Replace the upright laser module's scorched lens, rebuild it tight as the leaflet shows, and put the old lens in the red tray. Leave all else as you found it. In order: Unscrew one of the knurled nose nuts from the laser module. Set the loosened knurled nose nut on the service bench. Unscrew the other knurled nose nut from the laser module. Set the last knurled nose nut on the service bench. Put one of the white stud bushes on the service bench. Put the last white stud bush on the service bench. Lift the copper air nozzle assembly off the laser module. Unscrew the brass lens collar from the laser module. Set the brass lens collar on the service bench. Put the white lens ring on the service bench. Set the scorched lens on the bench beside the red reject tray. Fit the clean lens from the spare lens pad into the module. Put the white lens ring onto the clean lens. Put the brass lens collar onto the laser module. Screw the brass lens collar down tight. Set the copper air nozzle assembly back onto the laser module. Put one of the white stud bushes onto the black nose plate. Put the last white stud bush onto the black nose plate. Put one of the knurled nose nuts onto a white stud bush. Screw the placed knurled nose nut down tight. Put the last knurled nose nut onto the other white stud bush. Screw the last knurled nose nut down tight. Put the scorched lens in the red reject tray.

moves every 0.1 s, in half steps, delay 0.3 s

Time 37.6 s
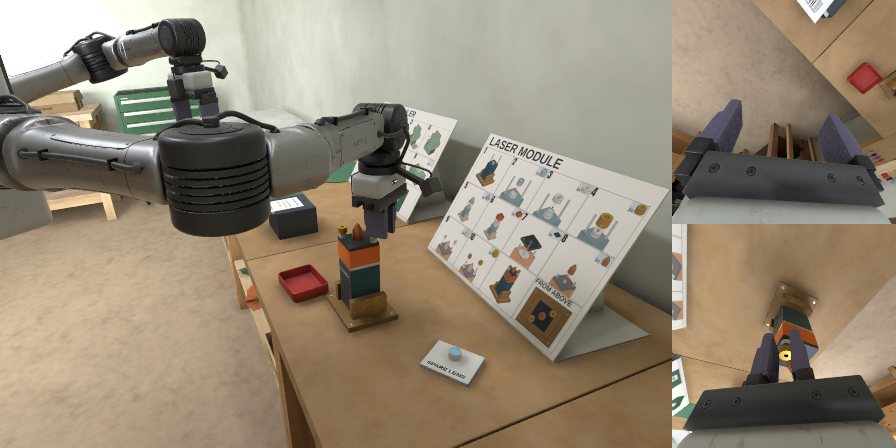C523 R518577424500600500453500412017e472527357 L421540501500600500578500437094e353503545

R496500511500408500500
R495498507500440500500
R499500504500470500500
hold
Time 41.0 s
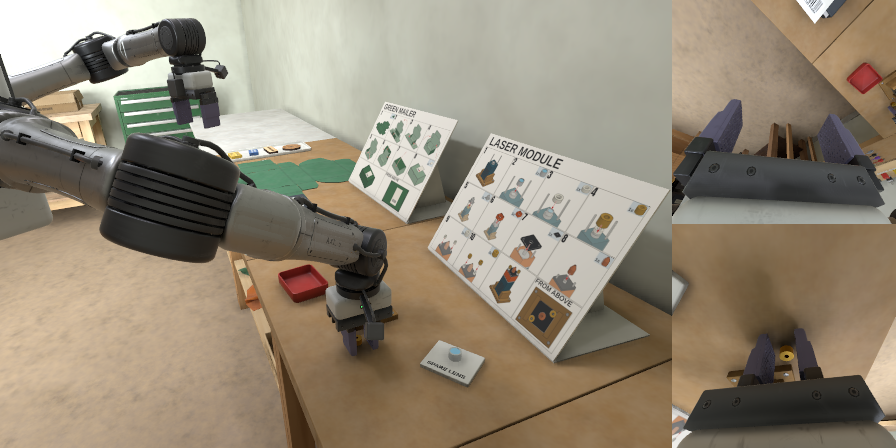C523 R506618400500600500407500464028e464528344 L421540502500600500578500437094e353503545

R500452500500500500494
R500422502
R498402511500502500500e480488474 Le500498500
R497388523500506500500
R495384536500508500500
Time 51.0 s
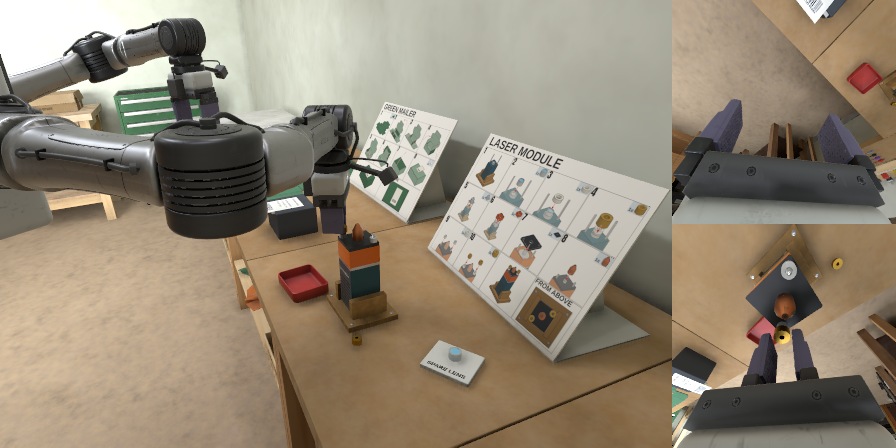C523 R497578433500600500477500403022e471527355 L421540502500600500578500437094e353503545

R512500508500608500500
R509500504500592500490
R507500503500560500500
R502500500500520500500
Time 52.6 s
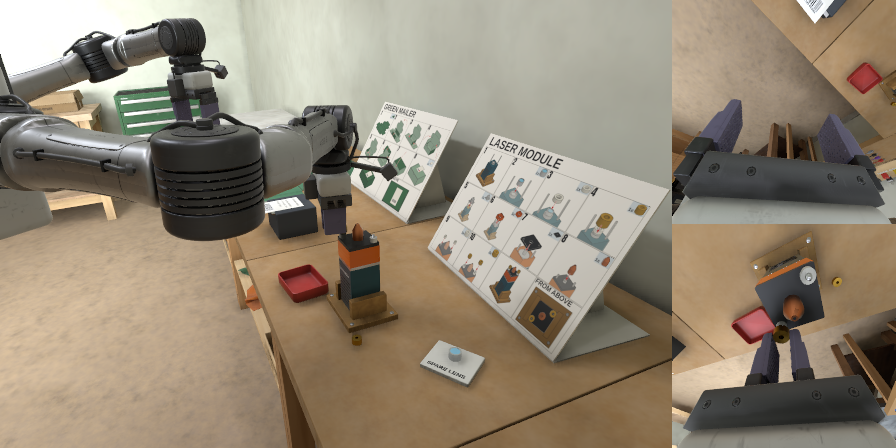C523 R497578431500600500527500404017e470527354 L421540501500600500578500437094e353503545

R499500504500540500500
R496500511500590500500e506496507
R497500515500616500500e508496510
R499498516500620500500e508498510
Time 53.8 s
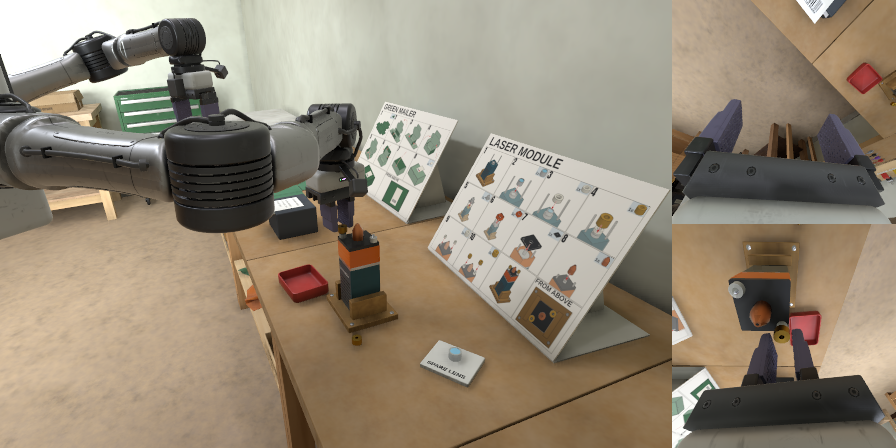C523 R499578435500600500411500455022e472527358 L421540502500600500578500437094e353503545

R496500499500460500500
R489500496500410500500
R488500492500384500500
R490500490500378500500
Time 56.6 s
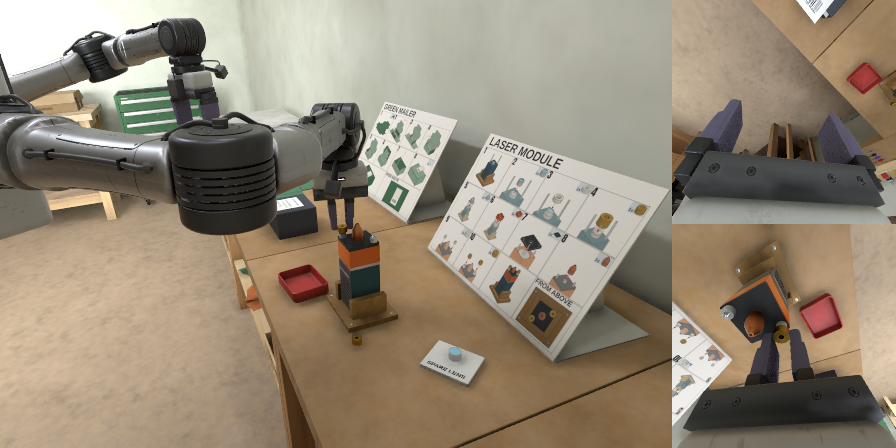C523 R500578436500600500400500491017e473528359 L421540501500600500578500437094e353503545

hold
hold
R495500497500452500500
R489500496500402500500
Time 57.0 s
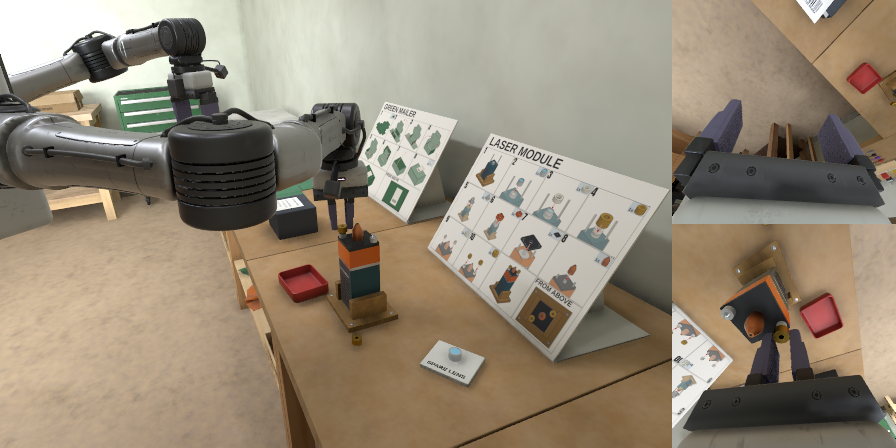C523 R500578436500600500400500491017e473527359 L421540501500600500578500437094e353503545

R488500492500380500500
R490500490500380500500
R491500488500380500500
R495500485500378500500
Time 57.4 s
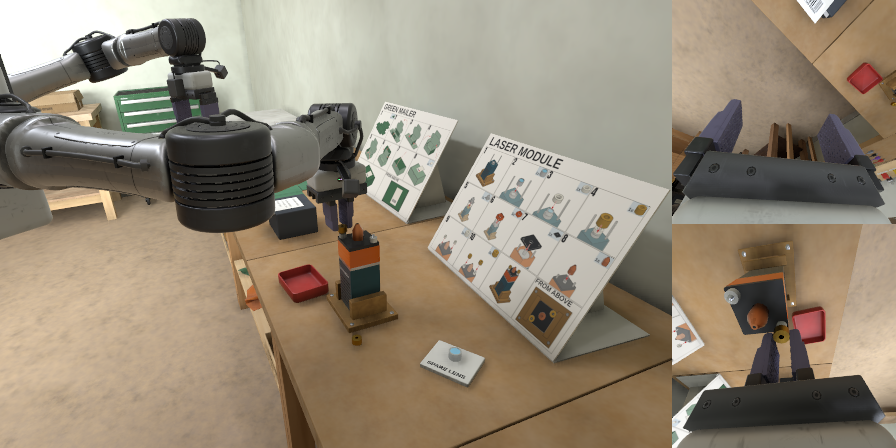C523 R499578435500600500414500449017e473527358 L421540501500600500578500437094e353503545

R499500484500378500500
R501500485500382500500
R503500487500392500500
R506500489500408500510
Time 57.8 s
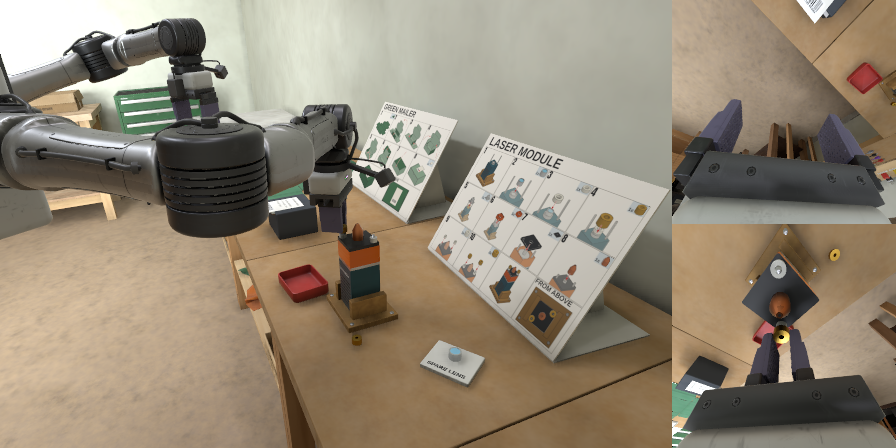C523 R497578432500600500485500401017e471527356 L421540501500600500578500437094e353503545

R505500493500440500505
R502500498500480500500
R499500504500540500500
R496500511500590500500
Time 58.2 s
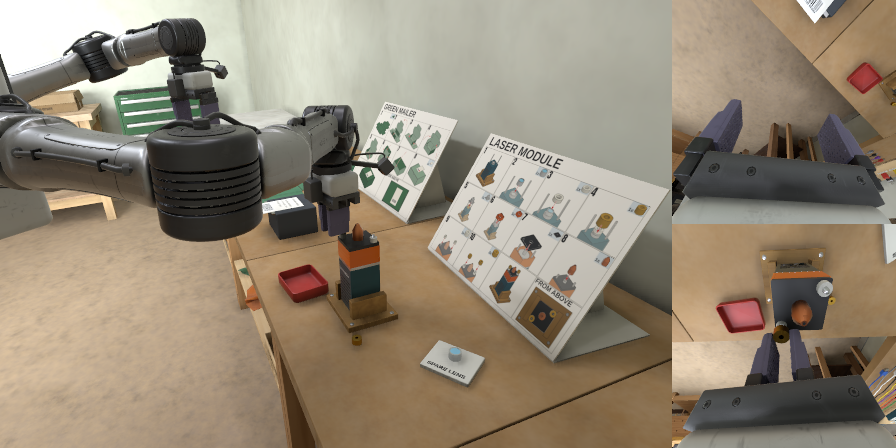C523 R498578430500600500554500416017e470527353 L421540501500600500578500437094e353503545

R497500515500616500500e506496511 Le498500500
R499500516500620500500
R503498516500622500500
R505500513500622500500
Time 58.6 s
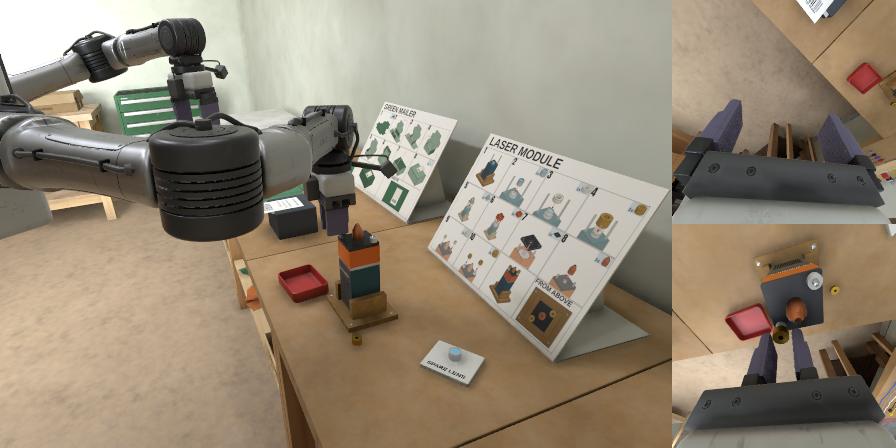C523 R497578431500600500520500402022e470527354 L421540501500600500578500437094e353503545

R509500512500620500500
R511500512500618500500
R510500508500608500500
R511500504500592500490
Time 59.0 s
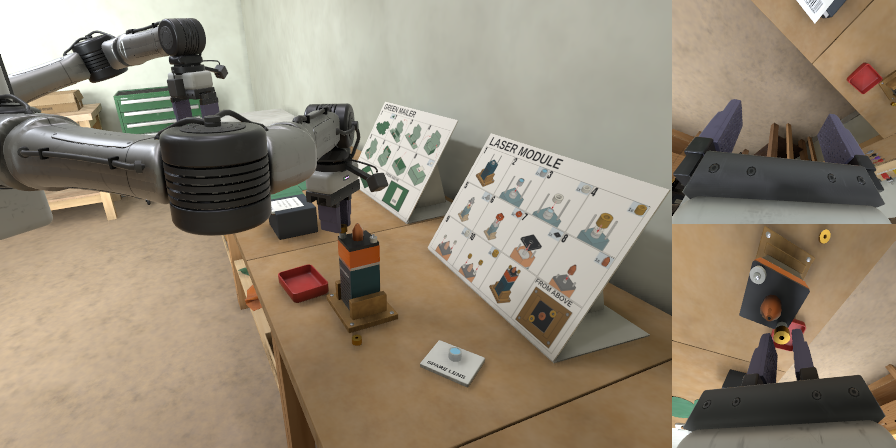C523 R498578434500600500437500422022e472527357 L421540502500600500578500437094e353503545

R506500501500560500500
R502500500500520500500
R496500499500460500500
R489500496500410500500
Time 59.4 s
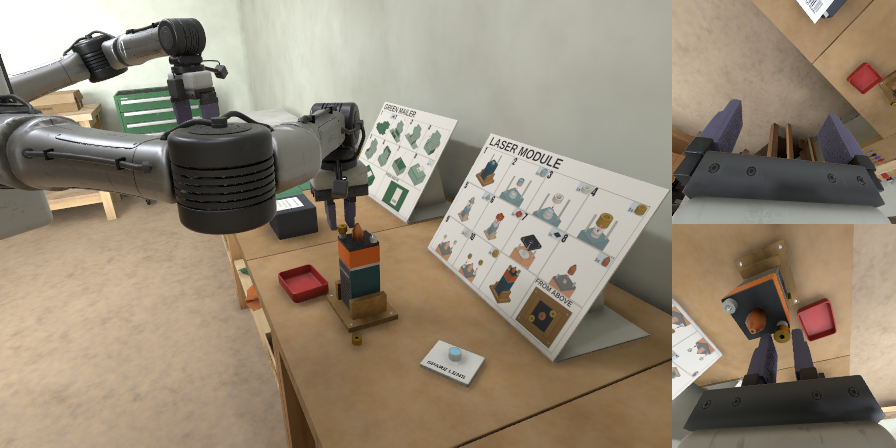C523 R500578436500600500401500484022e473528359 L421540502500600500578500437094e353503545

R488500492500384500500e496492491
R490500490500378500500 Le500508502
R493500487500380500494
R495500485500380500500
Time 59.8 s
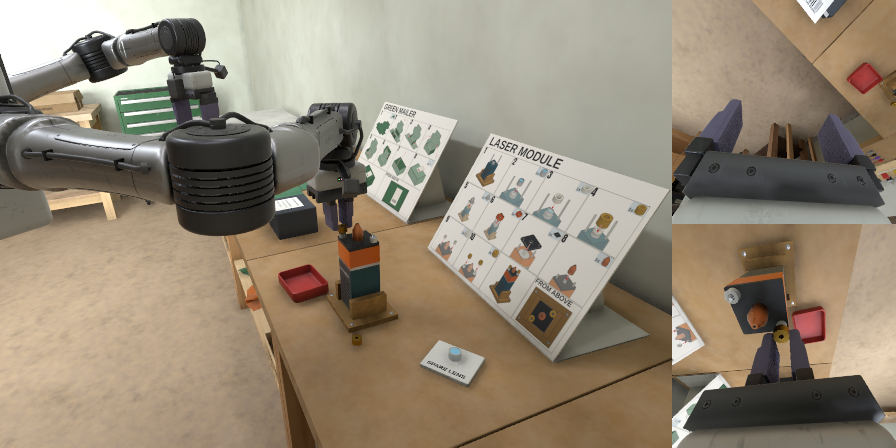C523 R499578435500600500414500449016e473528358 L421540502500600500578500437094e353503545

R499500484500380500500
R501500485500380500500
R505500487500390500500
R506500489500408500510
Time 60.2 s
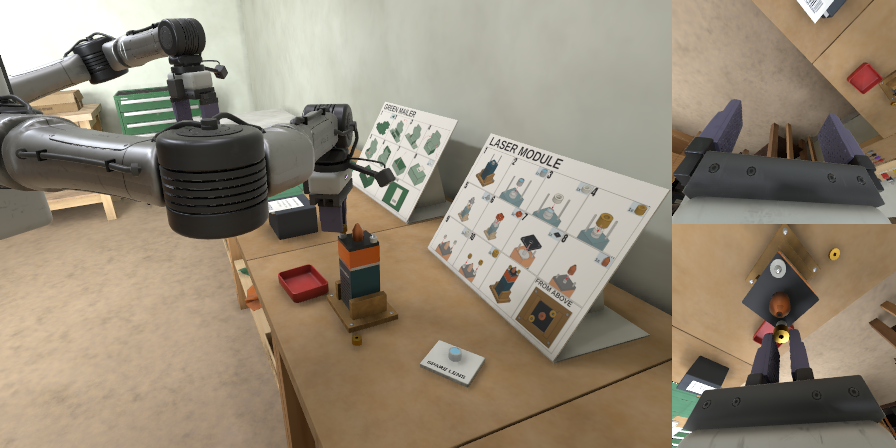C523 R497578433500600500484500401016e471527356 L421540502500600500578500437094e353504545

R505500493500440500506
R503500497500480500500
R499500504500540500500
R494500511500592500500e504494507 Le500502500
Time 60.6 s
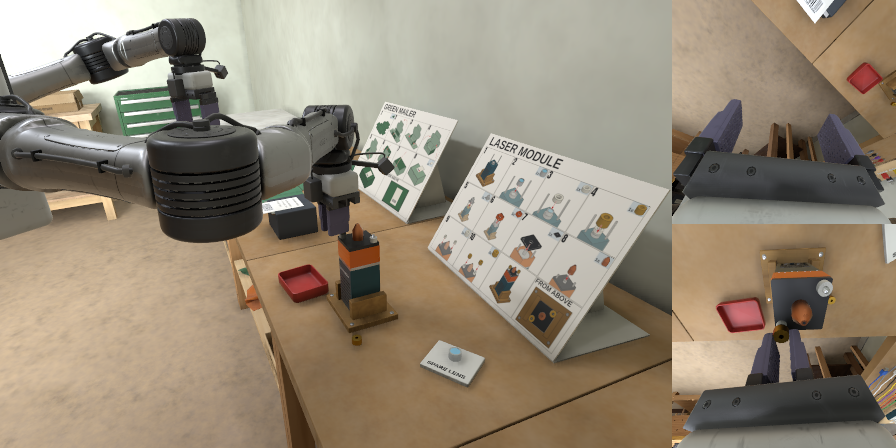C523 R498577430500600500554500416017e470527353 L421540502500600500578500437094e353503545

R495500515500616500500
R499498516500620500500
R503502516500620500500
R505500515500620500500
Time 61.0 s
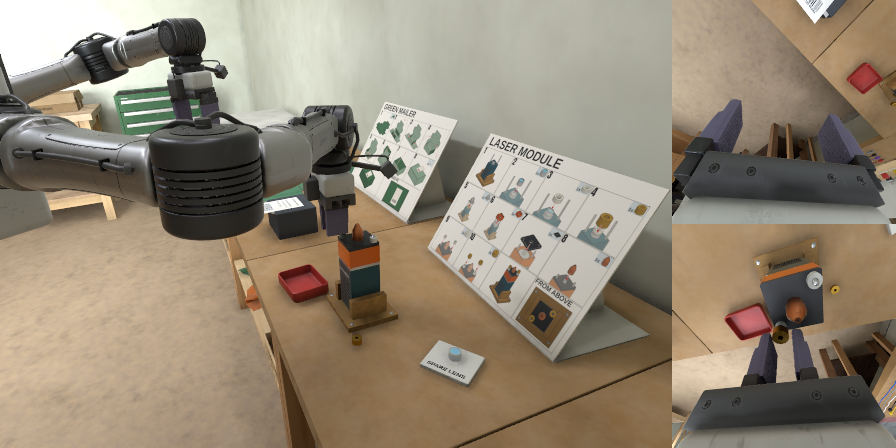C523 R497578431500600500520500402022e470527354 L421540502500600500578500437094e353504545

R509500512500622500500
R510500510500620500500
R512500508500608500500
R511500504500592500490e506496507
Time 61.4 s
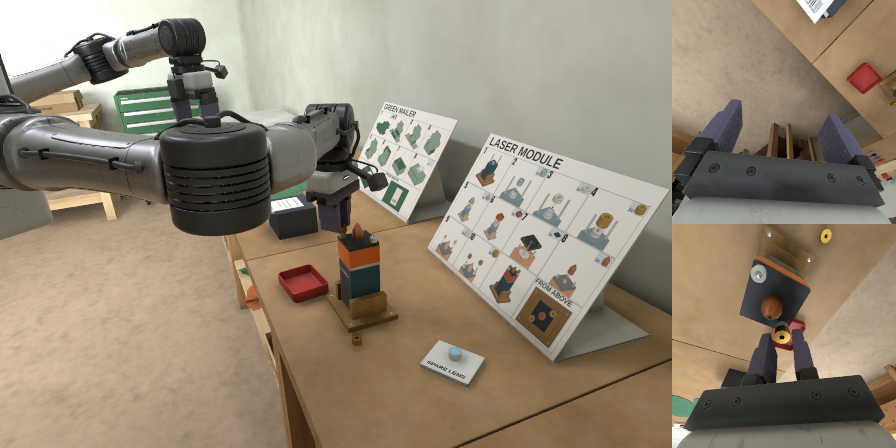C523 R498578434500600500437500422022e472527357 L421540502500600500578500437094e353504545

R506500501500560500500
R502500500500520500500
R496500499500460500500
R489500496500410500500
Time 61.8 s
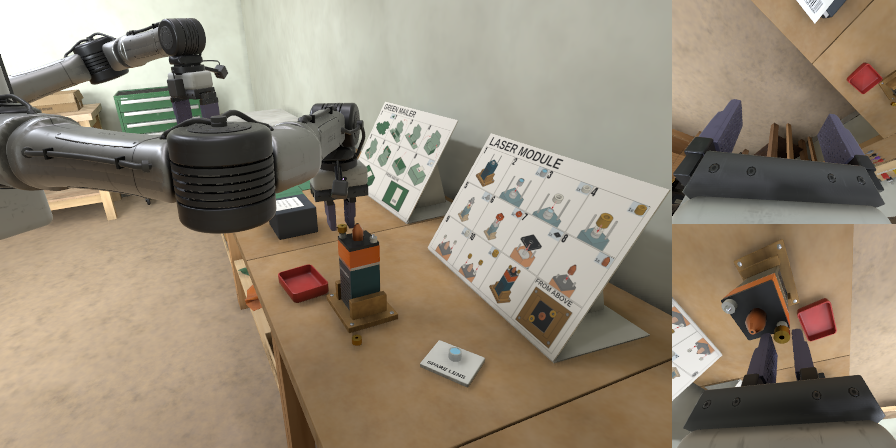C523 R500578436500600500401500484022e473527358 L421540502500600500578500437094e353504545

R488500492500384500500
R490500490500380500493
R491500488500380500500
R495500487500378500500
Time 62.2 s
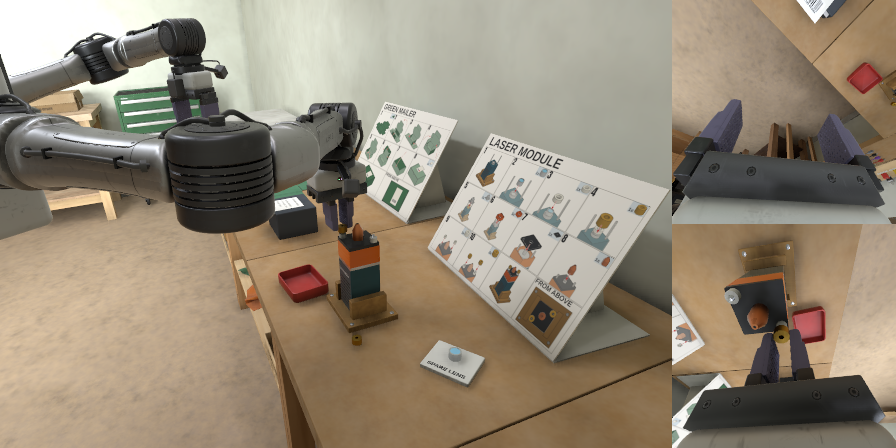C523 R499577435500600500414500449017e472527358 L421540501500600500578500437094e353504545

R497500484500378500500
R501500485500382500500
R503500487500392500500
R506500489500408500510
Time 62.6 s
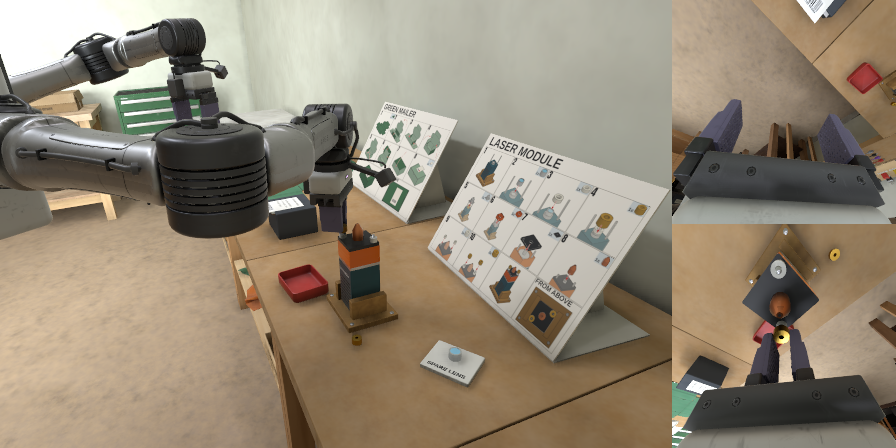C523 R497577432500600500485500401017e471527356 L421540501500600500578500437094e353504545

R505500493500440500505
R503500497500472500500
R502500500500490500500
R500500500
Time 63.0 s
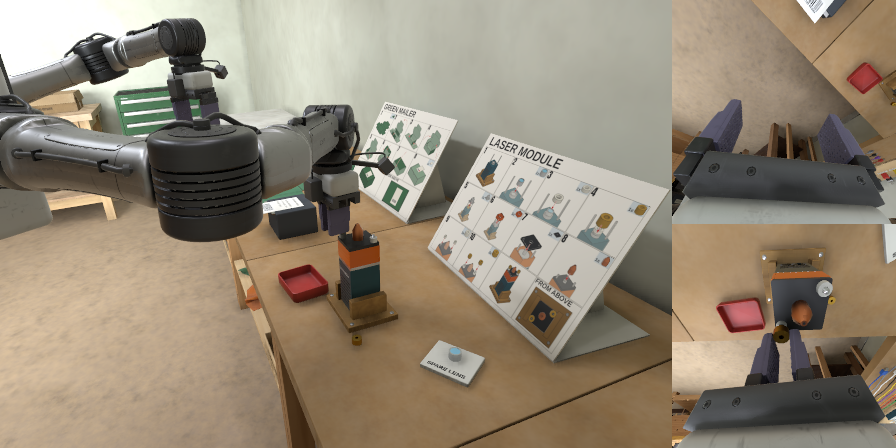C523 R498577430500600500554500416017e470527353 L421540502500600500578500437094e353504545

hold
hold
hold
hold
R497500505500548500500
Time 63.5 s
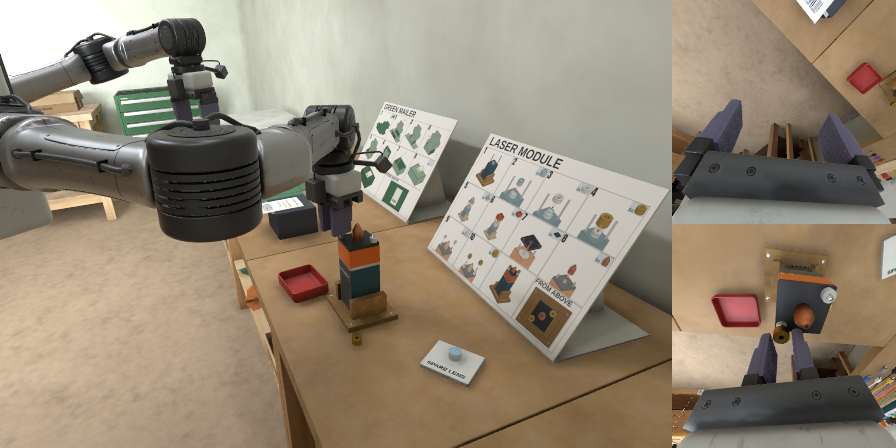C523 R498577430500600500560500420022e470527353 L421540502500600500578500437094e353504545

R494500511500598500500e505496505
R495500515500620500500e508496510
R499500516500620500500e508498510
R503500516500620500500e507502513
R505500515500622500500e507502513
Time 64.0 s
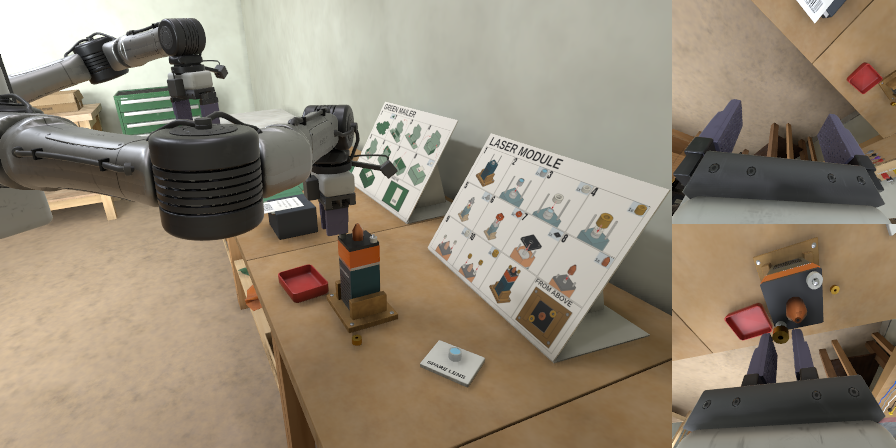C523 R497577431500600500520500402022e470527354 L421540501500600500578500437094e353504545

R509500512500622500500e507500513
R510500510500618500500
R512500508500608500500
R511500504500594500490
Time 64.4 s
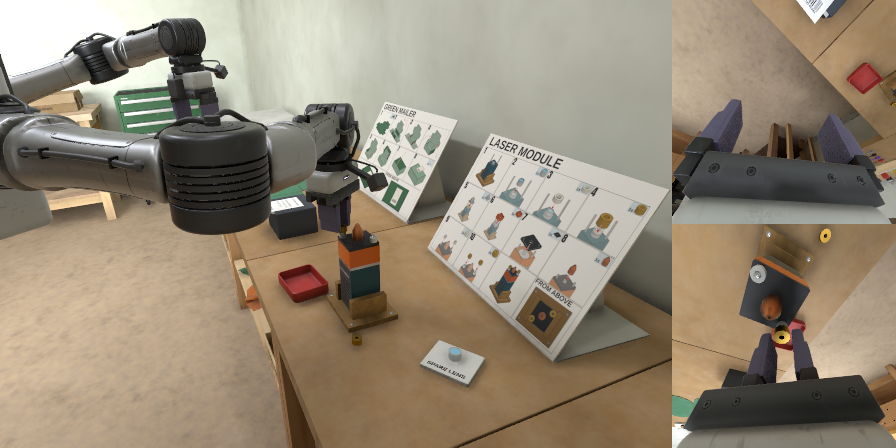C523 R498578434500600500437500422022e472527356 L421540502500600500578500437094e353504545

R507500503500560500500
R502500500500520500500
R495500497500460500500
R491500496500410500500
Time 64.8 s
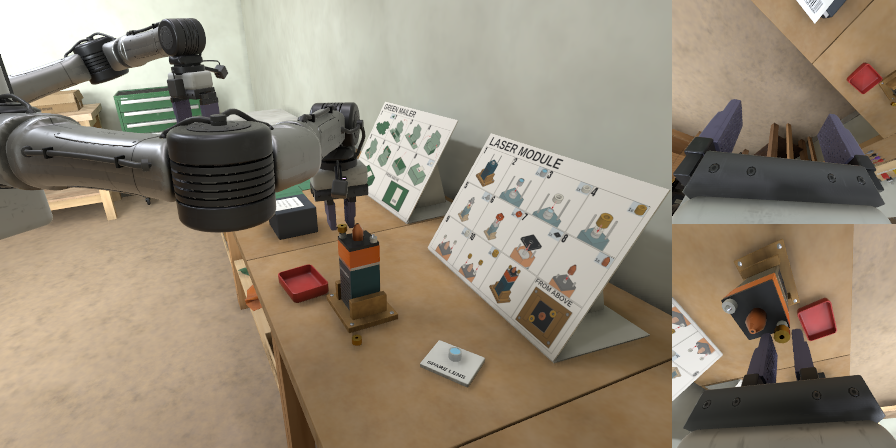C523 R500577436500600501401500484022e473527358 L421540502500600500578500437094e353504545

R488500492500384500500
R490500490500378500494
R491500488500378498500
R495500485500380498500
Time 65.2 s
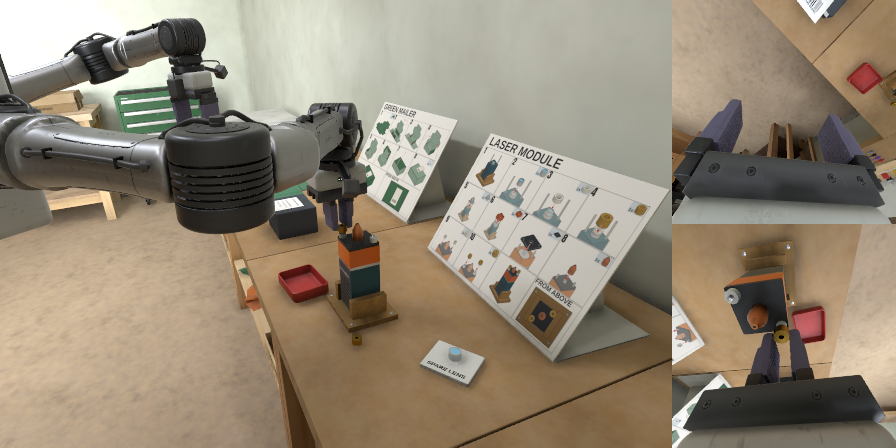C523 R499578435500600500414500449016e472527358 L421540501500600500578500437094e353504545

R499500484500380500500
R501500485500382500500
R503500487500390500500
R506500489500406500510
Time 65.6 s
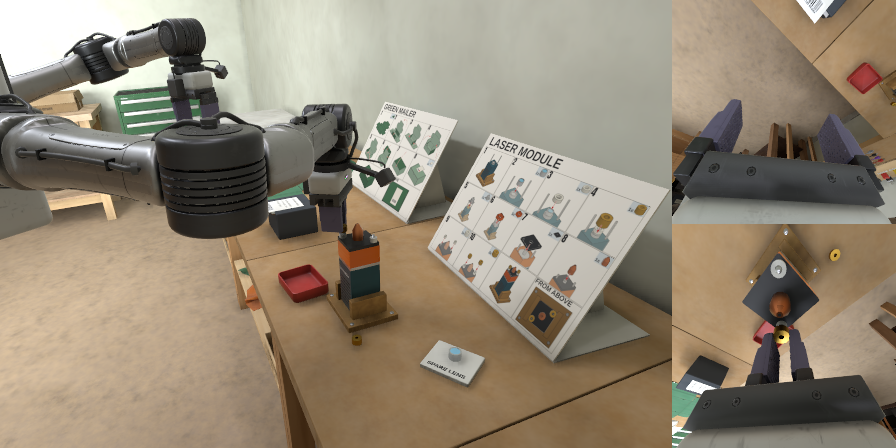C523 R497578433500600500474500403016e471527355 L421540501500600500578500437094e353504546

R505500493500440500506
R502500498500480500500
R499500504500540500500
R496500511500592500500e506494509 Le498500500
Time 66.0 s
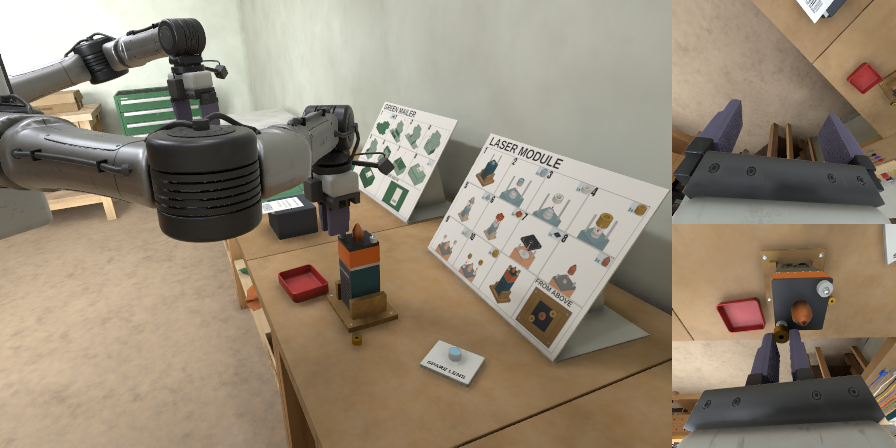C523 R498577430500600500555500416016e470527353 L421540501500600500578500437094e353504545

R497500515500616500500
R499498516500620500500
R501500516498620500500
R505500515500622500500
